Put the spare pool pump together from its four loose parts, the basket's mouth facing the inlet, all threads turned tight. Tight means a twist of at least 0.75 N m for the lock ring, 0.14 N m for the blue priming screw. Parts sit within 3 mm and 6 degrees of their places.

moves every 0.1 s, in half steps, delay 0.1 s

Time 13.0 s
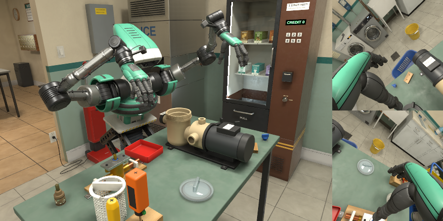C519 R477560463501600500567500426096t515488623i521606624m504606625r487607622l472604602e388559479 L573538521500600500433500574096t515512623i521394624m504394625r487393622l472396602e560540609

hold
R500492502 L498492502e502504494
R498478504e508494497 L496476504e503504484
R496460504498500498500e512486497 L496460504498500498500e502494478
R496450502e512474499 L496450504e496484478
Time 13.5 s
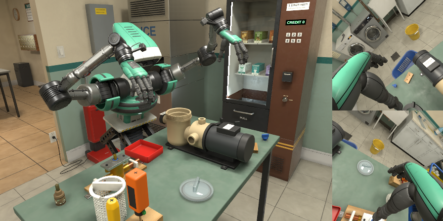C519 R476557463501600500567499426096t515488623i521606624m504606625r487607622l472604602e389558479 L572535522500600499433501574096t515512623i521394624m504394625r487393622l472396602e560540607

R498448504e514468501 L496448502e492478475
R500456502e510466503 L500456500e491476479
R502458498e504462506 L502460498e491470487
R500462498e502462506 L502462500e491470489
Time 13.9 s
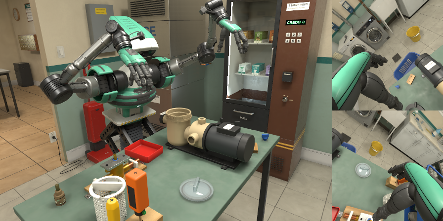C519 R476545464502600499567498426096t515488623i521606624m504606625r487607622l472604602e392551479 L572523522501600499433501574096t515512623i521394624m504394625r487393622l472396602e558535602

R500464500e502464506 L500462500e491472487
R502460500e506464504 L500462498e489472483
R502462498e506466504 L502464496502500500500e487476481
R502478496502500502500e500470504 L502478496e493484483
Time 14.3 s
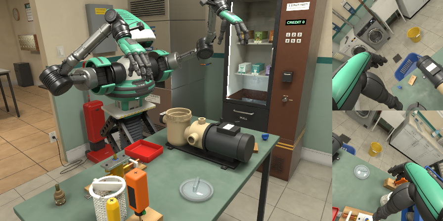C519 R476537464502600499567498426096t515488623i521606624m504606625r487607622l472604602e392543480 L572515522501600499433501574096t515512623i521394624m504394625r487393622l472396602e556529599

Re500486502 L502494496e497502488
Le499508490
hold
hold
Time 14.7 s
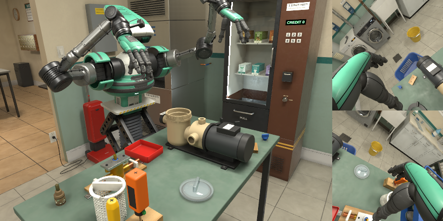C519 R476535463501600500567500426096t515488623i521606624m504606625r487607622l472604602e393540481 L573514521500600500433500574096t515512623i521394624m504394625r487393622l472396602e555528596

hold
hold
Rr500499500
R500498500i501500500m501500500r500482501l500495503
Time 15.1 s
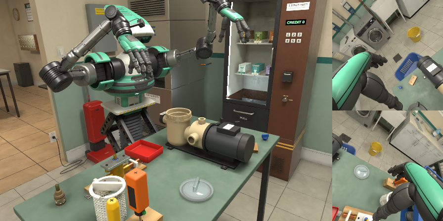C519 R476535463501600500567500426096t515488623i521606624m504606625r487607622l472604602e393540480 L573513521500600500433500574096t515512623i521394624m504394625r487393622l472396602e555528596

Ri502500500r501452490l503467506
Ri502500500m502500500r502439461l507440489
Rr502459450l507445459
Rr501485464l502474455
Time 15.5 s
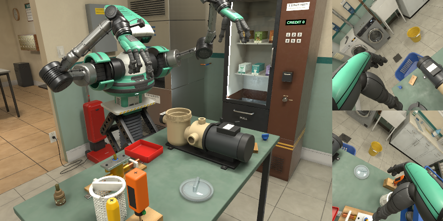C519 R477535463501600500567500426096t515488623i523605624m506606625r489546595l477552600e393540480 L573513521500600500433500574096t515512623i521394624m504394625r487393622l472396602e555528596

Rr501498482l501496474
Rl500501491
R500500500t500502501i500495501m500498500r500500495l501500496 L502500502
R495510490500504500500t500507501i500489501m500492500 L505510508
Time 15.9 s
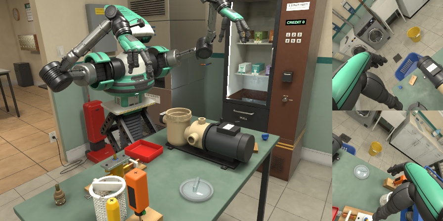C519 R477535463501600500567500426096t515488623i523605624m506606625r490540568l479539562e393540480 L573513521500600500433500574096t515512623i521394624m504394625r487393622l472396602e555528596

R490522477500510500500t500511501i500486501m500488500 L513524519e518514533
R483536461500518500500t500513501i501488500m500488500 L524542532500500502500e528518562
R478548446500524500500t500512500i501489500m500488500 L531556542e531528570
R476558438500526500500t500512500i500489500m500488500 L537564549
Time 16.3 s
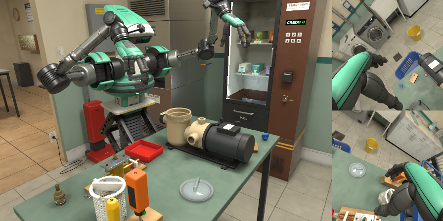C519 R474541456501600500560500420074t515501625i524588626m506593625r490540566l479539560e390541481 L577520526500600500433500574096t515512623i521394624m504394625r487393622l472396602e558530603

R475564432498526500500t500512500i500489500m500488500 L538570551
R471562430498528500500t500512500i500488500m500488500 L538568551
R471562432500530500500t500510500i500495500m500488500 L538570553
R471562434500528500500t500509500i500495500m500495500 L534566551
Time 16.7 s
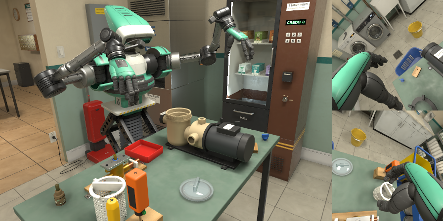C519 R468555441501600500542500409044t515516625i524574626m506577625r490540566l479539560e384546482 L585536537500600500433500574096t515512623i521394624m504394625r487393622l472396602e564541618

R471564432498528502500t500502500m500496500 L533558546
R473564432498528502500t500503500 L526544534
R473564432500528500500t500504499i500496499m500496499l500500499 L517530521
R473562432500528500500t500501500i500499500m500499500 L507514511
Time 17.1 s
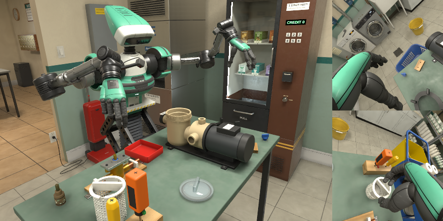C519 R462569426500600500521500402034t515522625i524571626m506571625r490540566l479539560e383550483 L591547546500600500433500574096t515512623i521394624m504394625r487393622l472396602e564549631

R473562432498528500500t500501500
R473564432498528500500
R473566434498528500500
R480568450498522500500
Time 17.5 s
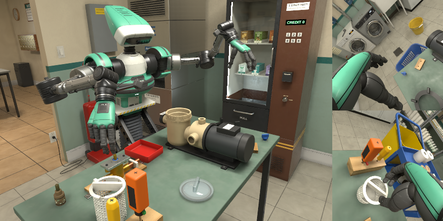C519 R456584411500600501500501400032t515523624i524570626m506570625r490540566l479539559e385553482 L592548547500600500433500574096t515512623i521394624m504394625r487393622l472396602e564549633

R490570471498514500500 L500500500
R495556488
R498538496
R500520500
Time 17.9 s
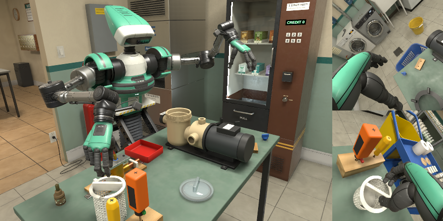C519 R453597405500600500491500400032t515524624i524570626m506570625r490540566l479539559e387557482 L592548547500600500433500574096t515512623i521394624m504394625r487393622l472396602e564549633

hold
hold
hold
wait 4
R500498502
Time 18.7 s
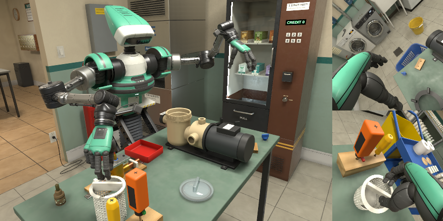C519 R454599405500600500491500400032t515524624i524570626m506570625r490540566l479539559e387558482 L592548547500600500433500574096t515512623i521394624m504394625r487393622l472396602e564549633

hold
R498498500
hold
R498504498
R496516496
R496528496t500505500i500494500m500495500
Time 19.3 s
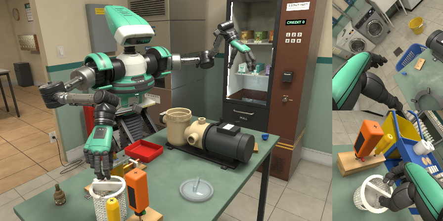C519 R453599405500600499491500400032t515524624i524570626m506570625r490540566l479539559e387558482 L592548547500600500433500574096t515512623i521394624m504394625r487393622l472396602e564549633

R496532498
R498530500t500505500m500495500
R500526500t500504499i499497499m500498499
R500520500t500501500i500499500m500499500
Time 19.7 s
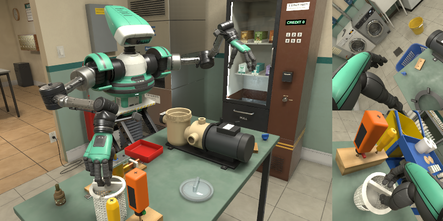C519 R453605404500600500491500400021t515528624i524564626m506565625r490540566l479539559e386559482 L592548547500600500433500574096t515512623i521394624m504394625r487393622l472396602e564549633

R500510500t500503499i500498499m500498499
Rt500508498i500496499m500496499r500501498l500501498
Rt500499500i500501500m500500501r500500501l500500501
Rt500501501i500497501m500497501r500500501
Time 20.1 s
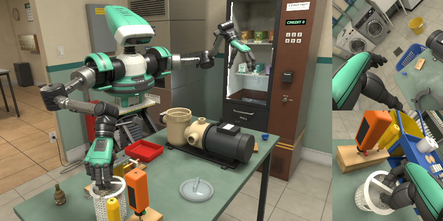C519 R453608404500600500491500400014t515533623i524561625m506563624r490540565l478539559e387560482 L592548547500600500433500574096t515512623i521394624m504394625r487393622l472396602e564549633

Rm500496501
Rt500502501i500495500m500495500
Rt500504501i500494500m500494500
Rt500505500i500494500m500494500
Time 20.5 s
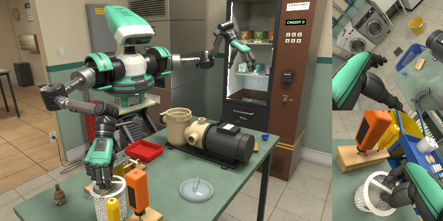C519 R453608404500600500491500400010t515534624i524558626m506559626r490540566l478539560e387560482 L592548547500600500433500574096t515512623i521394624m504394625r487393622l472396602e564549633

Rt500502499i500499499m500499499
Rt500510496i499496498m500497497r500500499l501500499
Rt501518493i498493496m500493495r500500497l501500497
Rt502522491i497490496m499490495
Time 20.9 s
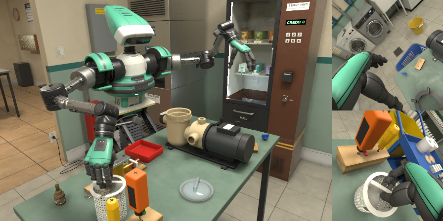C519 R453608404500600500491500400007t515535625i524556625m506557625r490540566l479539560e387560482 L592548547500600500433500574096t515512623i521394624m504394625r487393622l472396602e564549633

Rr500500497l501500497
Rt502520492i498489496r500500497
Rr500500497l501500498
Rr500500497l500500498
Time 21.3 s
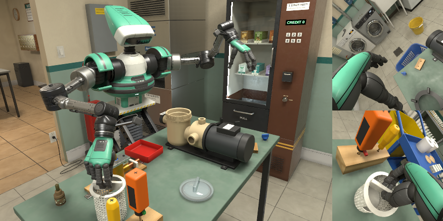C519 R453608404500600500491500400005t515537624i523556625m505556625r490540562l479539556e387560482 L592548547500600500433500574096t515512623i521394624m504394625r487393622l472396602e564549633

hold
Rr500501497l500501498
R500490500
R500470502
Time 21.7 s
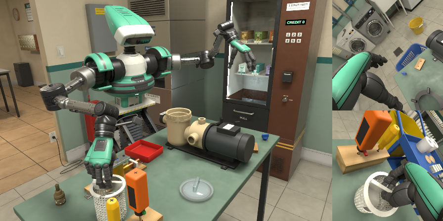C519 R453608404500600500491500400005t515537624i524556625m505556625r490540558l479540553e387560482 L592548547500600500433500574096t515512623i521394624m504394625r487393622l472396602e564549633

R505446510500496500500r500501498l500501498
R512426527500488500500
R521416544500482500500
R528416560502480502500r499502499l500501499
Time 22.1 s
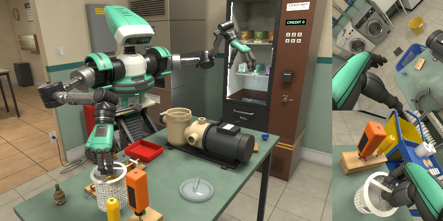C519 R455595408501600499497499400005t515537624i524556625m505556625r490541556l478541551e385557482 L592548547500600500433500574096t515512623i521394624m504394625r487393622l472396602e564549633

R537426573502478500500
R540444583500476500500e490480503
R544460589500476500500
R547466594502476500500
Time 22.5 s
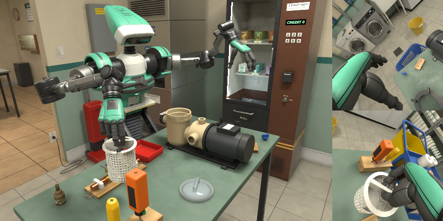C519 R463581425500600499514499401005t515537624i524556625m505556625r490543556l478542551e382553483 L592548547500600500433500574096t515512623i521394624m504394625r487393622l472396602e564549633

R547472596502476500500
R549472596502476500500
R549472596502476500500
R549472598502476500500
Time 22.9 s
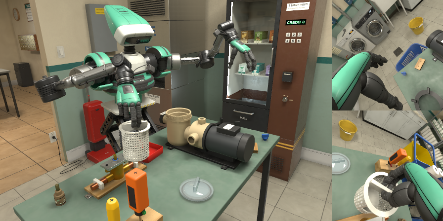C519 R472576443500600499529499404005t515537624i524556625m505556625r490543556l478542550e383552483 L592548547500600500433500574096t515512623i521394624m504394625r487393622l472396602e564549633

R547472596502478500500
R547472596502478500500
R547470596500476500500
R547470596500476500500
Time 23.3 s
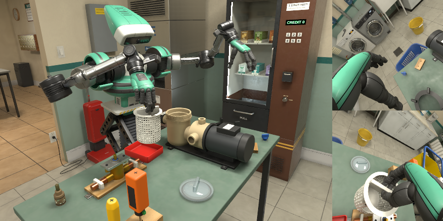C519 R483569467500600499548499412005t515537624i524556625m505556625r490543556l478542550e390551481 L592548547500600500433500574096t515512623i521394624m504394625r487393622l472396602e564549633

R547470594502476500500
R547472594502476500500
R547472596500478500500
R547476596500478500500e570476499
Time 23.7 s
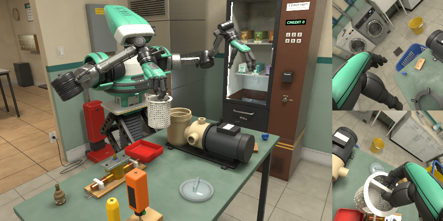C519 R492563485500600499561499421005t515537624i524556625m505556625r490543556l478542550e403549478 L592548547500600500433500574096t515512623i521394624m504394625r487393622l472396602e564549633

R547480594502476500500e560462502
R546486592502478500500e562464506
R539492577502482500500e558480508
R528494556500486498500e540488507
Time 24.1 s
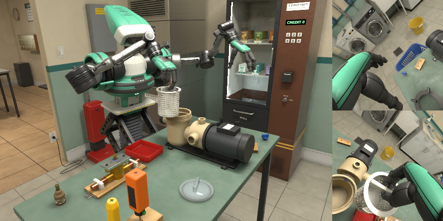C519 R504559508500600499575500433005t515537624i524556625m505556625r490543556l478542550e418542479 L592548547500600500433500574096t515512623i521394624m504394625r487393622l472396602e564549633

R516498533500492498500e524492506
R505498512e512500503
hold
hold
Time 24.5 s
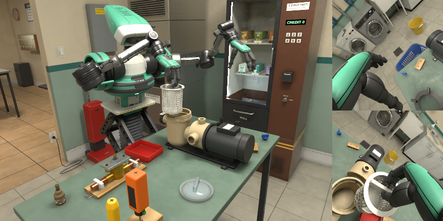C519 R507558514500600499578499437005t515537624i524556625m505556625r490543556l478542550e424541480 L592548547500600500433500574096t515512623i521394624m504394625r487393622l472396602e564549633

hold
hold
R509500519e508484503
R517502539498500498500e523468510
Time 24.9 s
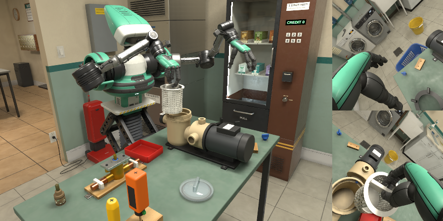C519 R507559514500600500578500437005t515537624i524556625m505556625r490543556l478542550e424541480 L592548547500600500433500574096t515512623i521394624m504394625r487393622l472396602e564549633

R526502554t502519493i497488495e543474515
R530506558498500496500e547472519
R523526546498502496500e527472514
R512548527
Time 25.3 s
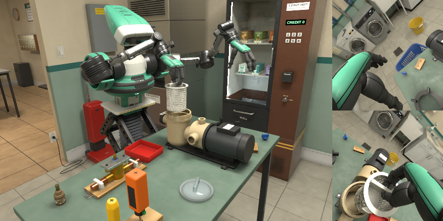C519 R513560525502600498578497437005t515536624i523556625m505556625r490543556l478542550e432535483 L592549547500600500433500574096t515512623i521394624m504394625r487393622l472396602e564549633

R503562512
R500570502
R500570500
R500570500
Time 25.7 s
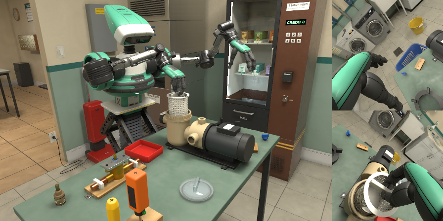C519 R514574528503600498577497436005t515536624i522556625m505556625r490543556l478542550e434537483 L592548547500600500433500574096t515512623i521394624m504394625r487393622l472396602e564549634

R500568500
R498564500
R498552500
R500538500
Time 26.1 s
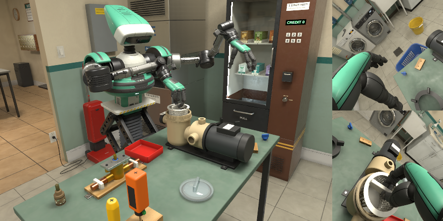C519 R514589528503600498577497436005t515536624i522556625m505556625r490543556l478542550e433544482 L592548547500600500433500574096t515512623i521394624m504394625r487393622l472396602e564549634

R500526502
R498520502
R500516500
R500516500
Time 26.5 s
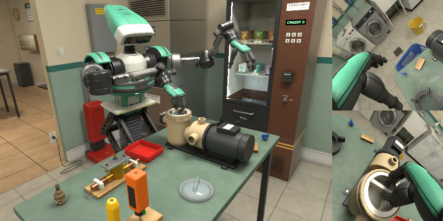C519 R514595528503600498577497436005t515536624i522556625m505556625r490543556l478542550e433547482 L592548547500600500433500574096t515512623i521394624m504394625r487393622l472396602e564549634

R500516500
R500514500
R500508500
hold
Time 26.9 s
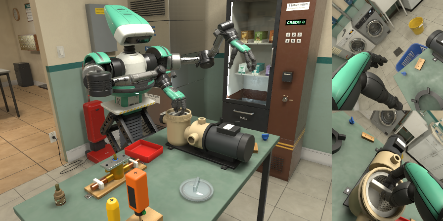C519 R514598528503600498577497436005t515536624i522556625m505556625r490543556l478542550e434548482 L592548547500600500433500574096t515512623i521394624m504394625r487393622l472396602e564549634

hold
Rt501510497i500494498m500496498
Rt500499500i500499500m500499500
Ri500501500m500501500
Rt500499500i499502500m500502500
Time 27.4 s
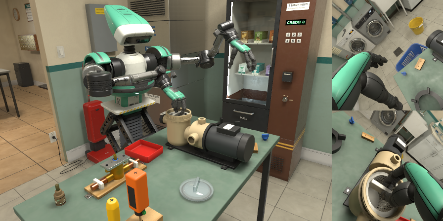C519 R514598528503600498577497436007t515534624i523557626m505557625r490543556l478542550e434549482 L592548547500600500433500574096t515512623i521394624m504394625r487393622l472396602e564549634

Rt500499500i499503500m500502500
R498496500t500498500i500503500m500503500
R498486502t500493500i500508500m500508500r500499504l500499503
R500474502i501507500
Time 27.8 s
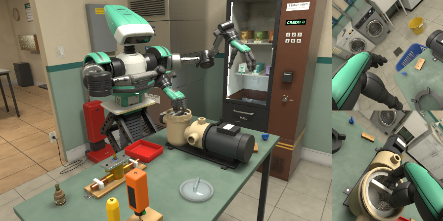C519 R514598528503600498577497436013t515533624i522560625m505560625r490543556l478542551e433548482 L592548547500600500433500574096t515512623i521394624m504394625r487393622l472396602e564549634

R500458500m501505500r500498507l501498506
R500444500l501499503
R500434500r500501503l501498503
R500430500r500500502l501499503
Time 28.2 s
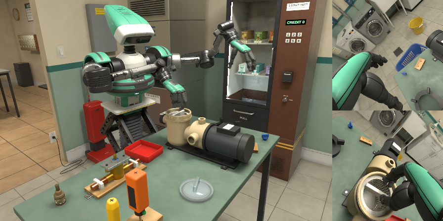C519 R514588528503600498577496436024t515527624i523566626m506566625r490541563l478540556e433545482 L592548547500600500433500574096t515512623i521394624m504394625r487393622l472396602e564549634

R500444500i501500500r500500502
R500464500
R500482500r500499501
hold
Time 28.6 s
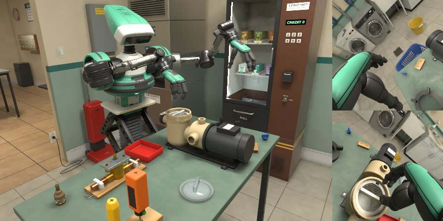C519 R514578528503600498577497437025t515527624i524566626m506566625r490541565l479539559e433539483 L592548547500600500433500574096t515512623i521394624m504394625r487393622l472396602e564549634

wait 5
R500500500
hold
hold
B500497505
B500488518
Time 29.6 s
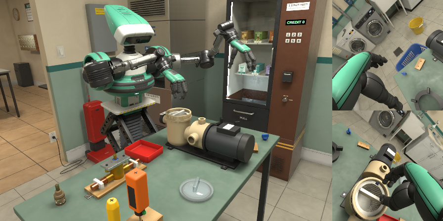C519 R514577528503600498577497436025t515527624i524566626m506566625r490540566l479539559e434539483 L592548547500600500433500574096t515512623i521394624m504394625r487393622l472396602e564549634

B501477536
B502467551
B502462559
B502461559
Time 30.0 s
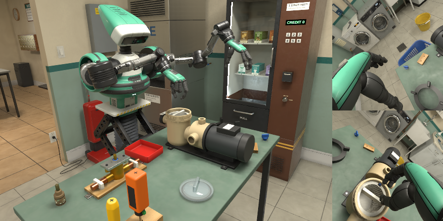C519 R514577529503600498584497446025t515527624i524566626m506566625r490540566l479539559e438539476 L589549558500600500424500565096t515512623i521394624m504394625r487393622l472396602e553549639

B502466552
L506502502500500502500 B502475539
B501488521
L506502506
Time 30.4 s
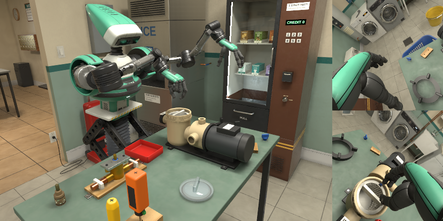C519 R513577529504600499591496459025t515527624i524566626m506566625r490540566l479539559e447539466 L583548567500600500416500554096t515512623i521394624m504394625r487393622l472396602e535549644

hold
hold
hold
hold
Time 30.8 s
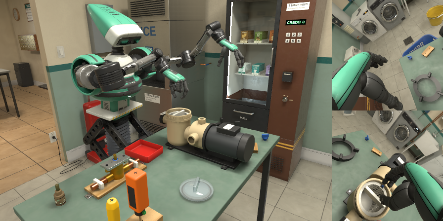C519 R514577531503600499591497459025t515527624i524566626m506566625r490540566l479539559e448539466 L584549570499600500416500554096t515512623i521394624m504394625r487393622l472396602e534549645

hold
hold
hold
hold
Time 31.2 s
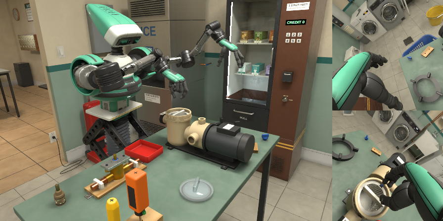C519 R514577530503600499591497459025t515527624i524566626m506566625r490540566l479539559e448539466 L584548569500600500416500554096t515512623i521394624m504394625r487393622l472396602e534549645

Lr500503501
Li501500500m501500500r500525500l501510505
Li502500500m502500500r501555484l504540505
Li502500500r502557458l507562483
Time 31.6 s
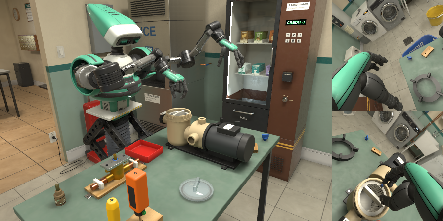C519 R514577530503600499591497459025t515527624i524566626m506566625r490540566l479539559e448539466 L584548569500600500416500554096t515512623i522395624m505394625r488412622l473403606e534549645

Lr502535448l506550456
Lr501511464l503521457
Ll500501478
Lr500500496l500499494
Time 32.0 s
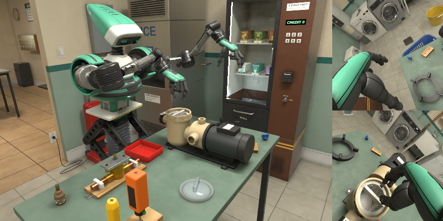C519 R514577530503600499591497459025t515527624i524566626m506566625r490540566l479539559e448539466 L584548569500600500416500554096t515512623i523394624m506394625r490460568l479462565e534549645

R500500496t500497500i500503500m500503500 Ll501500498
R501506480t500495500i500505500m500505500 Ll501500498
R503514460
R505524434500498500500 Ll500500498
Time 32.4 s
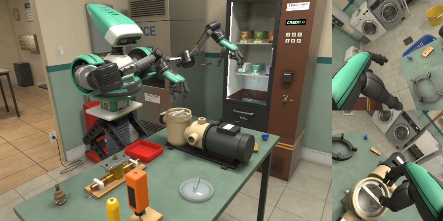C519 R514578527503600499591497459032t515523624i524570626m506570625r490540566l479539559e446539465 L584548569499600500416500554096t515512623i523394624m506394625r490460566l479461561e534549645

R506530414500496502500
R507534404
R509534402500498500500
R509536402500498500500
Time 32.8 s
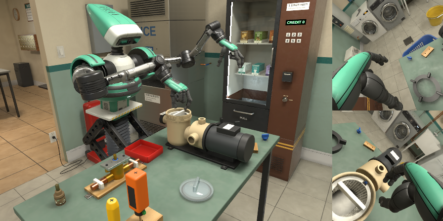C519 R516585508502600499592498461034t514522624i524571626m506571625r490540566l479539559e434544457 L584548569499600500416500554096t515512623i523394624m506394625r490460566l479461560e534549645

R509536400500496500500
R509536400
R509534402500498500500
R509534402500498502500
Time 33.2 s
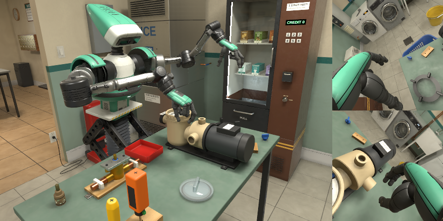C519 R518593486502600499593498463034t515522624i524571626m506571625r490540566l479539559e420549453 L584548569499600500416500554096t515512623i523394624m506394625r490460566l479461560e534549645

R509536400500498502500
R509536400500498500500
R509536402500496500500
R509534402
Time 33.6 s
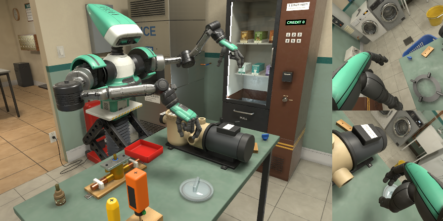C519 R520601464501600499594499465034t515522624i524571626m506571625r490540566l479539559e414552452 L584548569500600500416500554096t515512623i523394624m506394625r490460566l479461560e534549645

R509534402500498500500
R509534402500498500500
R509538406500498500500
R507552426500498500500
